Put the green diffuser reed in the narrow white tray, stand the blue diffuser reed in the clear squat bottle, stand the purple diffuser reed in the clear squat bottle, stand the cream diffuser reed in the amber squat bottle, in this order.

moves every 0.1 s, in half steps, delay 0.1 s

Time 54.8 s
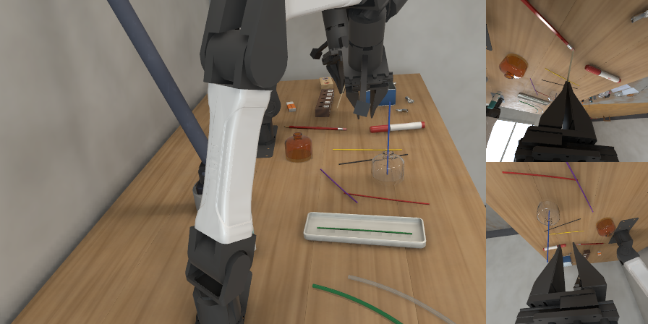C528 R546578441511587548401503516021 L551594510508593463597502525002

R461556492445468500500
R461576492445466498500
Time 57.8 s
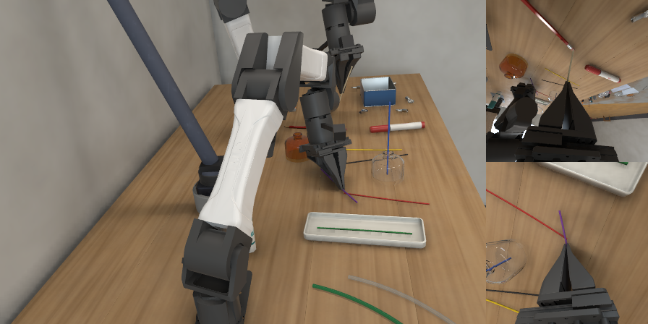C528 R534619439515594471403508476002 L551594510508593463597502525002

R502438509528500508500
R509412513540504510500
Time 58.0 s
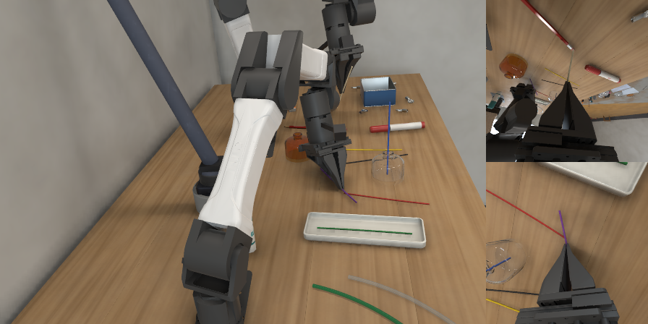C528 R534617439513596474403507476002 L551594510508593463597502525002

R516410512550514509500
R522424507553524512500
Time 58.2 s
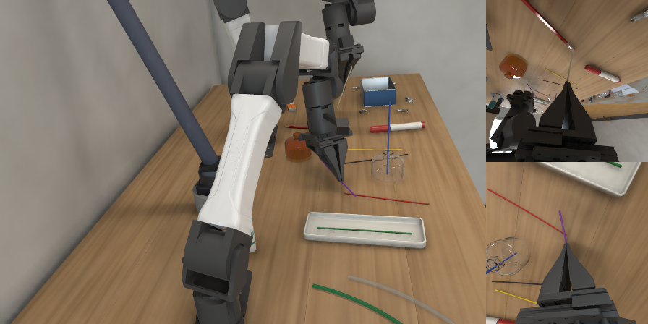C528 R534611440511598483403507477002 L551594510508593463597502525002

R525444505553530512500
R527456503552534511500
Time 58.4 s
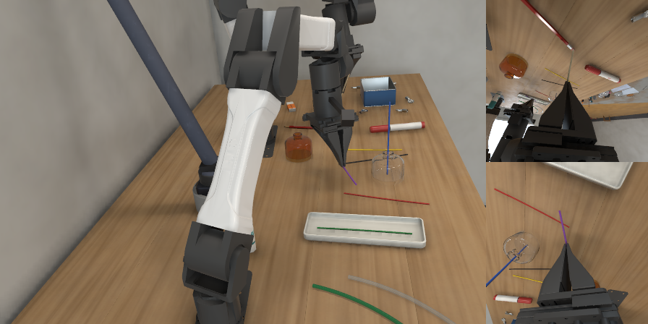C528 R536604441508600498401507485002 L551594510508593463597502525002

R525462505552536508500
R525460505553538507500
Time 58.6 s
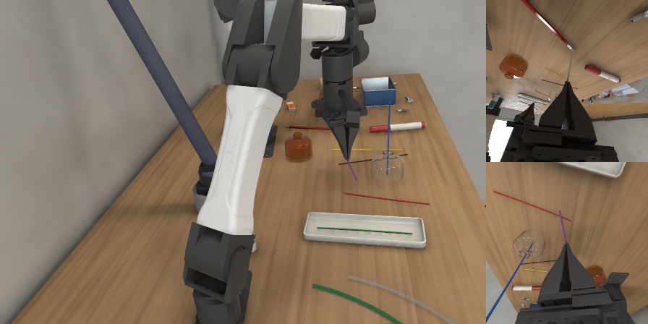C528 R539600441505599513400505496002 L551594510508593463597502525002

R528458505555538502500
R531456505554538498500
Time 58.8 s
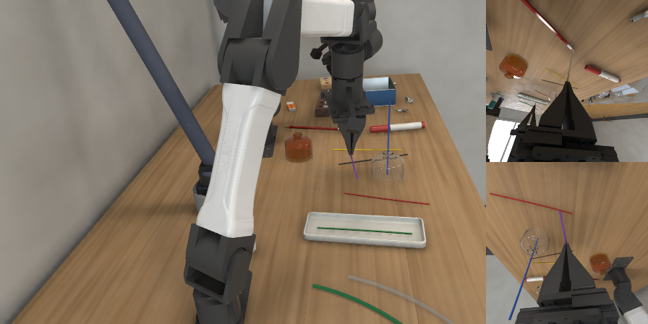C528 R542597442506595531401502511002 L551594510508593463597502525002

R529456506554538495500
R529456506553538494500
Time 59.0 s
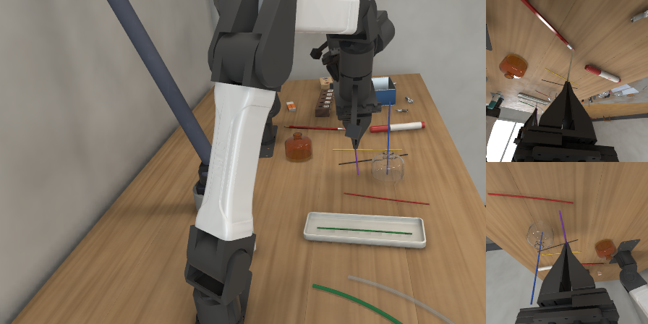C528 R544594442509590542402501519002 L551594510508593463597502525002

R530458503553538491500
R530456501552538487500
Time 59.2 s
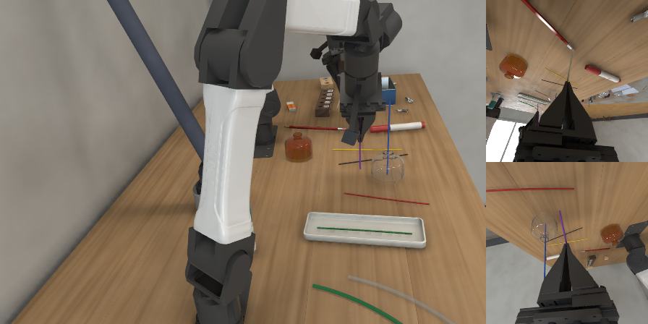C528 R546590443517583554405499531002 L551594510508593463597502525002

R530456501551538485500
R528454502551538482500
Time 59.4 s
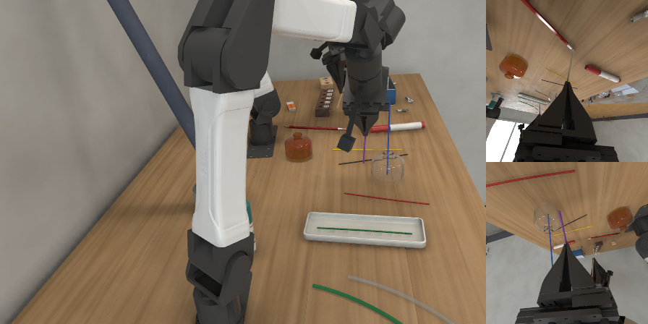C528 R549587443527573563409497541002 L551594510508593463597502525002

R528454502550540478500
R527456500548540476500
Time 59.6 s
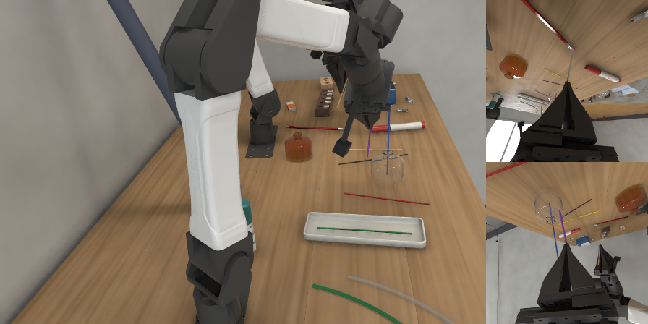C528 R552582443540559570415495553002 L551594510508593463597502525002

R528456499546540476500
R525462502543536476500
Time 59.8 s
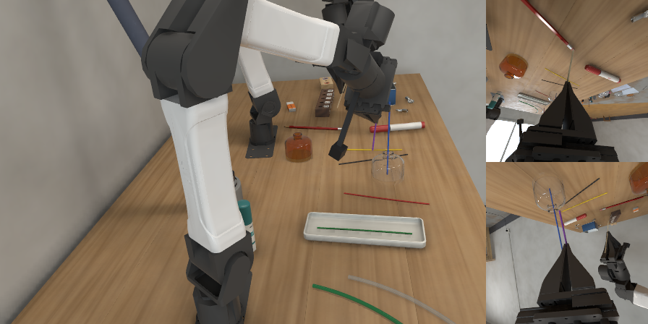C528 R554580443550549572420493560002 L551594510508593463597502525002

R523490509530526482500
R523522514518516490500
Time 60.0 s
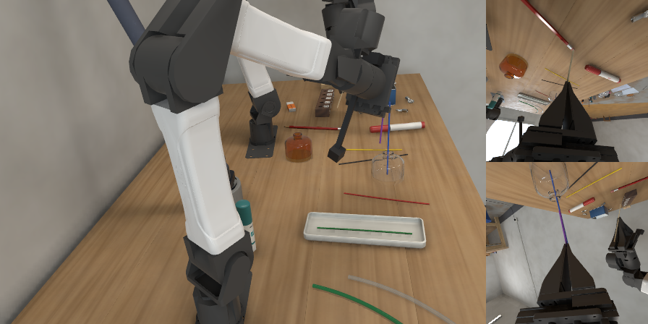C528 R557576443563533570428490569002 L551594510508593463597502525002

R517536514
R511536509503502497500
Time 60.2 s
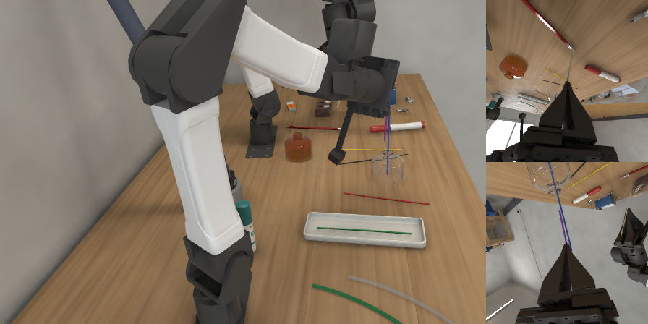C528 R559577444566529569431489571002 L551594510508593463597502525002

R504526505
R500518503
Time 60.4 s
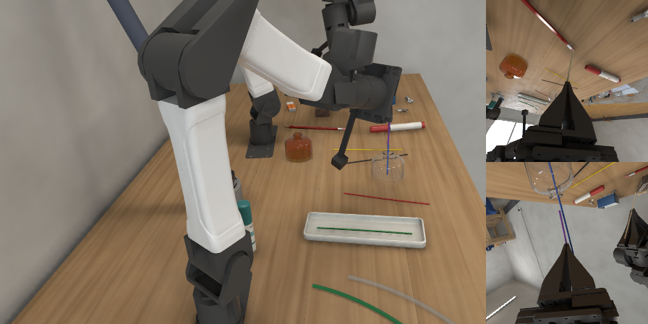C528 R560580445567527569431489572002 L551594510508593463597502525002

R497510503500500500500
hold
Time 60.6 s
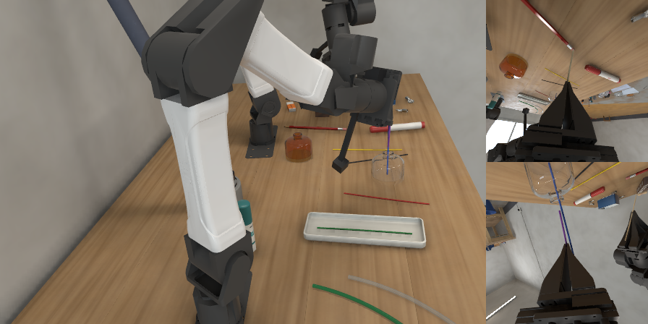C528 R560581445567527569431489572002 L551594510508593463597502525002

hold
R498516501
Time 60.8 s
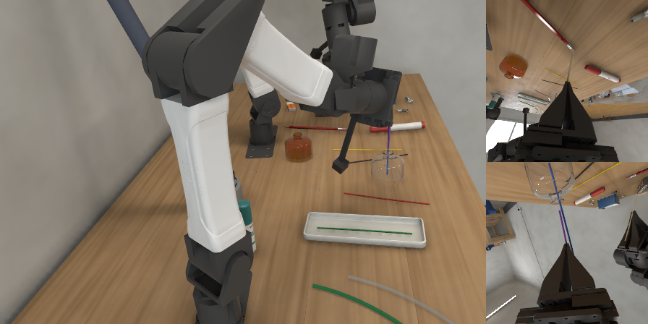C528 R560582445568527569431489572002 L551594510508593463597502525002

R498522501
R497528500501500502500
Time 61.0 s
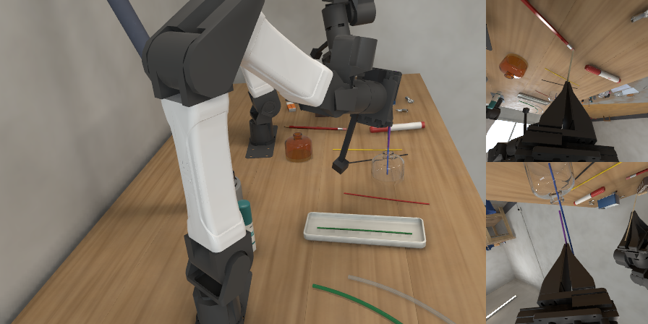C528 R560582445568527569431489572002 L551594510508593463597502525002

R497528500
R497530503
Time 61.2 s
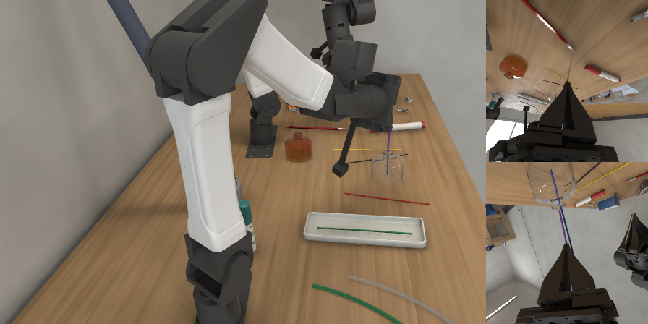C528 R560584445568527569432488572002 L551594510508593463597502525002

R497532503
R497538503
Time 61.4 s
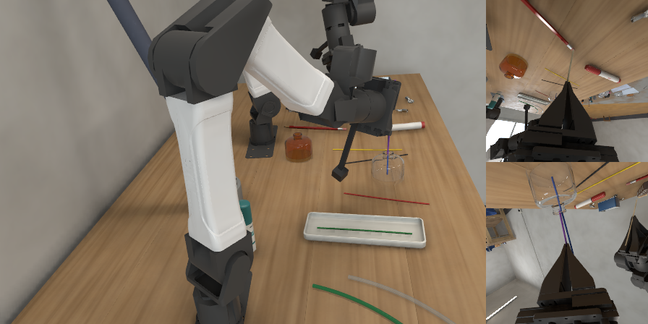C528 R560586445568527569431488572002 L551594510508593463597502525002

R498544501
R500548500
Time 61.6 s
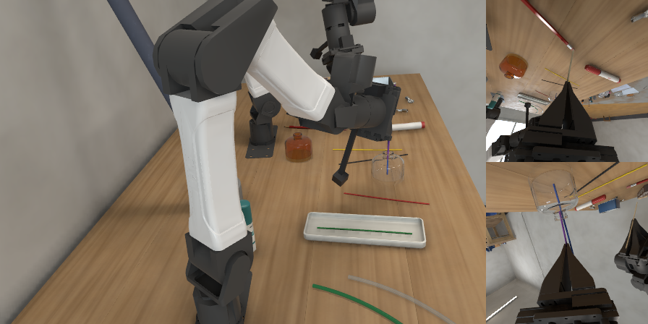C528 R560590445568526569431488572002 L551594510508593463597502525002

R500548500
R497540503
